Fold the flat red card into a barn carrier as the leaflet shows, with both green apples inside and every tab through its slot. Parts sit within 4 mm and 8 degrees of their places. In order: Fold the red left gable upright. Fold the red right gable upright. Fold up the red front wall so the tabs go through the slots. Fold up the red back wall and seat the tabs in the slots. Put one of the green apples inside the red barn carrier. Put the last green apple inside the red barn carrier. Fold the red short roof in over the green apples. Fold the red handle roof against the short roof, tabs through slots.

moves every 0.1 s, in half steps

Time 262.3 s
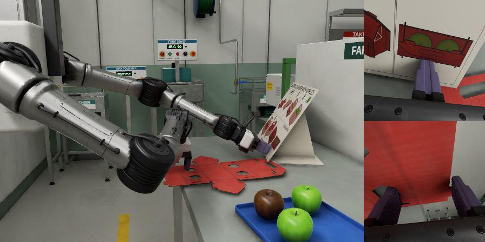C510 R491586503491597524403497477079e480551412 L580580535589545492491500400000e469526566

L498502501500498500500
hold
hold
L500500500
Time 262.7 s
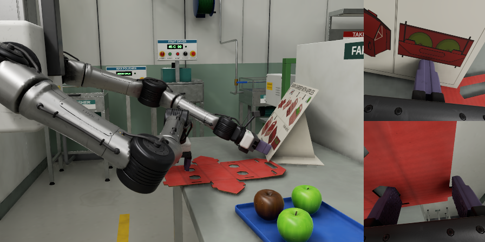C510 R491586503491597524403497477079e480551412 L580580535589545493492500400000e469527566

hold
hold
hold
hold
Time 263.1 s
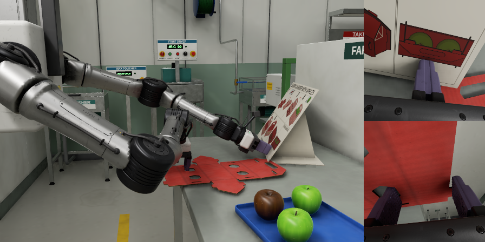C510 R491586503491597524403497477079e480551412 L580580535589545493492500400000e469527565

L499500498
hold
hold
hold
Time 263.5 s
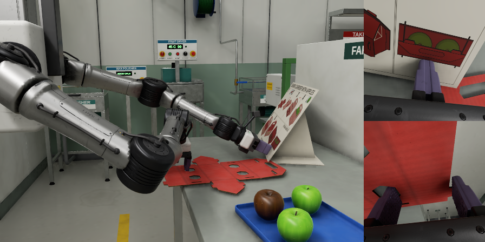C510 R491586503491597524403497477079e480551412 L580580535589545493492500400000e469527565

hold
hold
hold
hold
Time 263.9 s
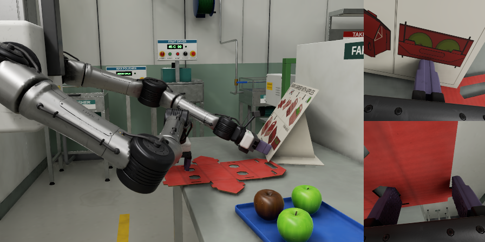C510 R491586503491597524403497477079e480551412 L580580535589545493492500400000e469527565

hold
hold
hold
hold
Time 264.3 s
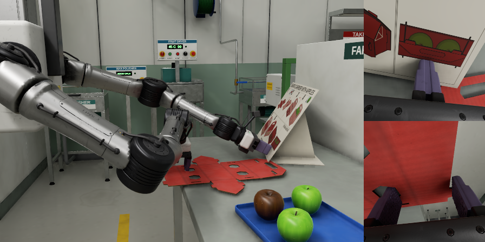C510 R491586503491597524403497477079e480551412 L580580535589545493492500400000e469527565

hold
hold
hold
hold
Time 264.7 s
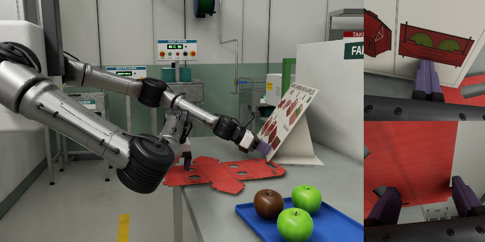C510 R491586503491597524403497477079e480551412 L580580535589545493492500400000e469527565

hold
hold
hold
hold
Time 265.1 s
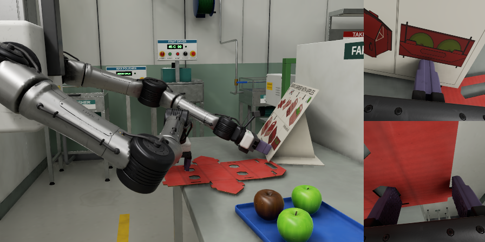C510 R491586503491597524403497477079e480551412 L580580535589545493492500400000e469527565

hold
hold
hold
hold
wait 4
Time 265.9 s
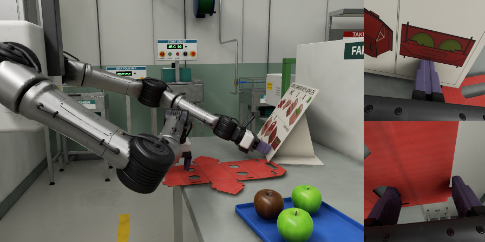C510 R491586503491597524403497477079e480551412 L580580535589545493492500400000e469527565

hold
hold
hold
hold
hold
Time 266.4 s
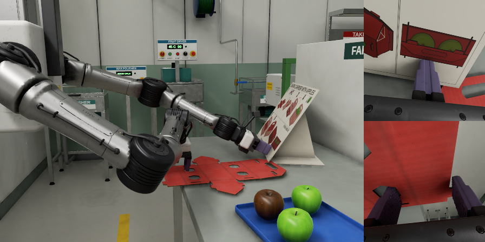C510 R491586503491597524403497477079e480551412 L580580535589545493492500400000e469527565

hold
hold
hold
hold
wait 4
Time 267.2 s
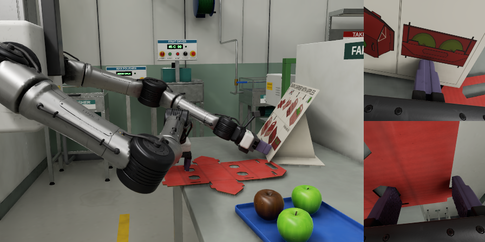C510 R491586503491597524403497477079e480551412 L580580535589545493492500400000e469527565

hold
hold
hold
hold
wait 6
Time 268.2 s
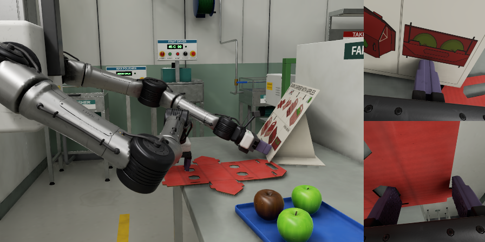C510 R491586503491597524403497477079e480551412 L580580535589545493492500400000e469527565

hold
hold
hold
hold
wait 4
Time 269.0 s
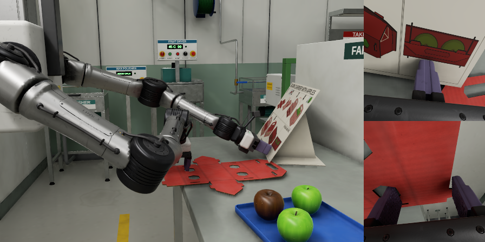C510 R491586503491597524403497477079e480551412 L580580535589545493492500400000e469527565

hold
R497508505500506503500
R497506510501512504500
R497506512499514506500
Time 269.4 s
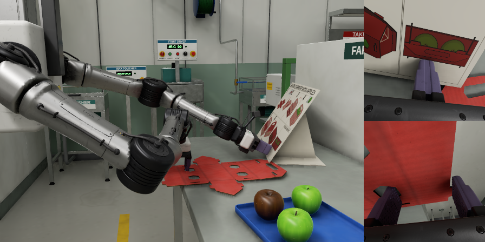C510 R491586504492597524402497482079e480551413 L580580535589545493492500400000e469527565

R497506515501514507500
R496506514502510506500 L500500503
R495506509 L501500504
R492506506 L502500506
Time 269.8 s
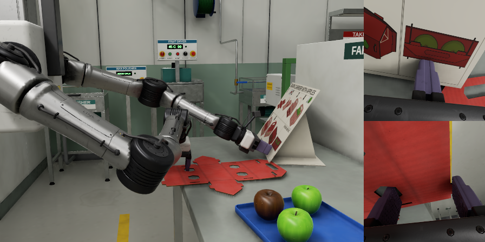C510 R491586505493597524401495490080e480552414 L580580535589545493492500400000e469526565

R488506504 L505500506
R487506503502496506500 L505502506
R486506501 L503502508
R484508500501498507500 L503502508
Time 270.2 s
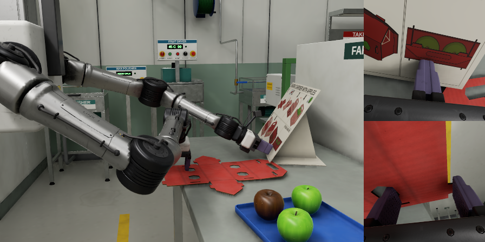C510 R491586505492596525401495489081e479552414 L581580535589546492491500400000e469526564

R482508499 L505502509
R480508498499500508500 L507502509
R476508496 L509502511
R473508495497500510500 L510502513
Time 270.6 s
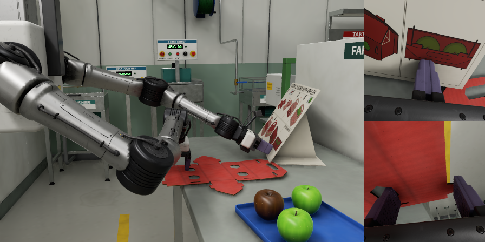C510 R490586505492596526401495489083e479553414 L581580535588547491491499400000e470526564

R472508494497500510507 L511502511
L513500513
hold
hold
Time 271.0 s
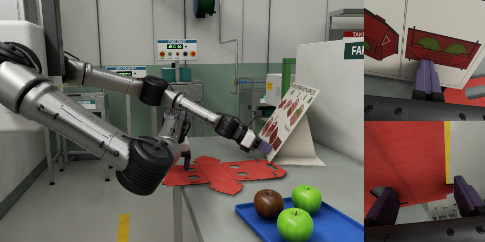C510 R490586505492596526401495488084e479553413 L581580535588547491491499400000e470525564

hold
hold
hold
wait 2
R476508496497502510500
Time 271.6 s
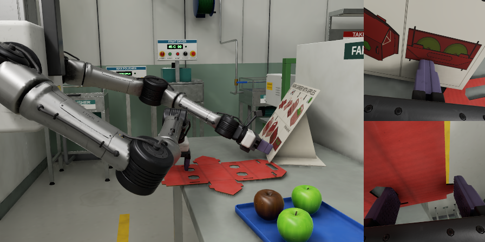C510 R490586505492596526401495488084e479553413 L581580535588547491490499400000e470525564

hold
hold
R478508495
hold
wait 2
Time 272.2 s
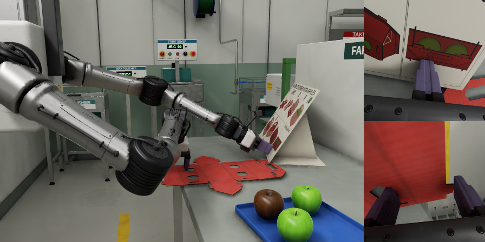C510 R490586505491596526401494487084e479553413 L581580535588547491491499400000e470525564

hold
R478508492
R480510490
R480510488497500510500 L513502513
hold
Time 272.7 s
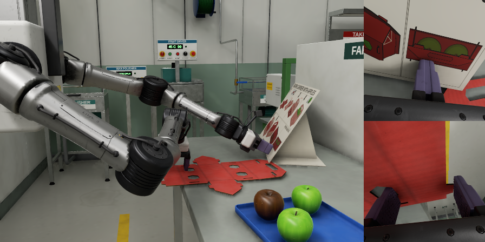C510 R490586505491596526401494486084e479553413 L581580536588547491490499400000e470525564

R480510488
R482510486
R482510486495502509500 L513502513
R480510485
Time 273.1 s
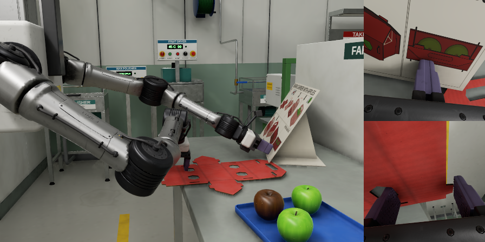C510 R490586505490596527401494485084e479553412 L581580536588547491490499400000e470525564

R482510484 L513502513
hold
R482510486495502509500
R482510486 L513502513
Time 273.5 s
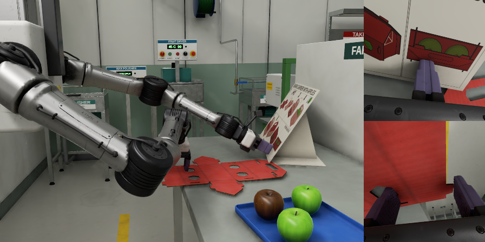C510 R490586504490596526401494485084e479553411 L582580536588547491490499400000e470525564

R482510486
R483510485495502509500 L513502513
R483510485
R483510485496502508500 L512502516
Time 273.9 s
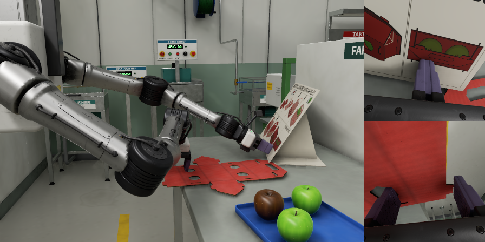C510 R490586503490596526402494484084e479552411 L582580536588547491490499400000e470525564

R482510486
R482510486
hold
hold
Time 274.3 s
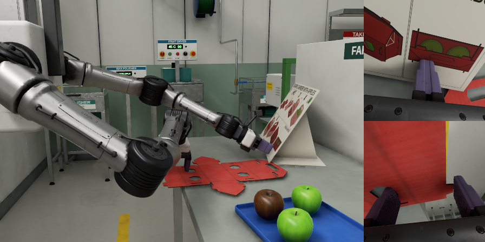C510 R490586502490596526402494484084e479552410 L582579536588547491490499400000e470525564

L511502511
hold
hold
hold
hold
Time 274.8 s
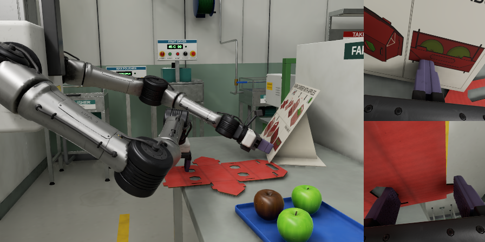C510 R490586502490596526401494484084e479552410 L582579536588547491491499400000e470525564

hold
hold
hold
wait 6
R480510490
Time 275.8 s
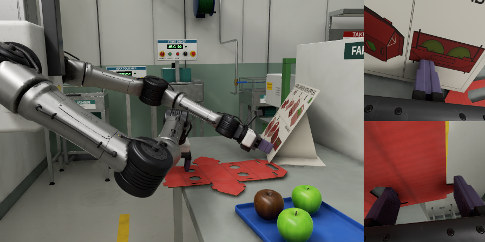C510 R490586502490596526401494484084e479552410 L582579537588547491491499400000e470525563

R481510489
R481510489495500509500 L509504511
R482510486
hold
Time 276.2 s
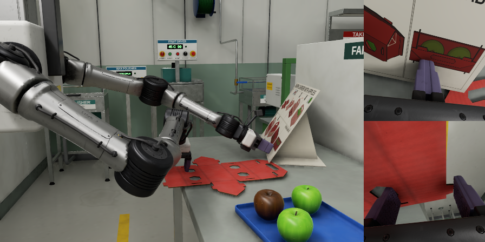C510 R490586502490596526402494482083e479552410 L582579537588547491491499400000e470525563

R483510485
R483510485 L510504510
R485510484
R485510484496502508500 L511504511
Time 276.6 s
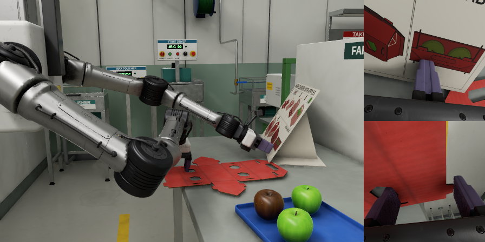C510 R490586501489596525402494482083e479552409 L582579537588547491491499400000e470525563

R485510484
R485510484
R485510484
R485510484495502509500 L510504513
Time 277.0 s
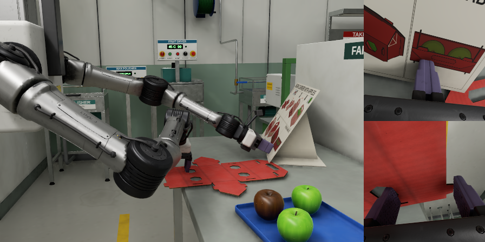C510 R491586501489596526402494481083e479552408 L582579537588547491490499400000e470525563

hold
R485510484 L510504513
R485510484495502507500
R485510484 L510504513
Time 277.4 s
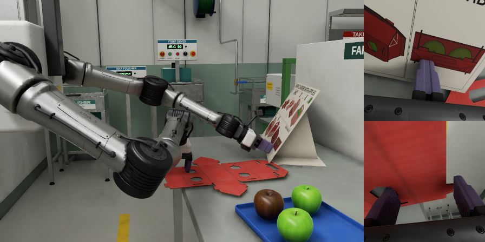C510 R491586500489596526402494480083e479552408 L582579537588547491490499400000e470525563

R485510484
Re501498494 L510504513
hold
hold
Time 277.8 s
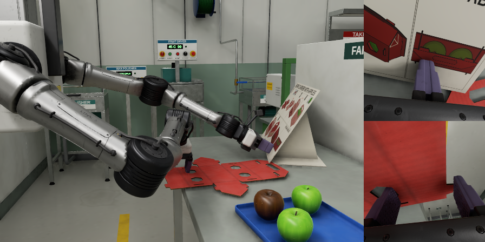C510 R491586499489596526402494480083e480551407 L583579537588547491490499400000e470525563

hold
hold
R483510491
hold
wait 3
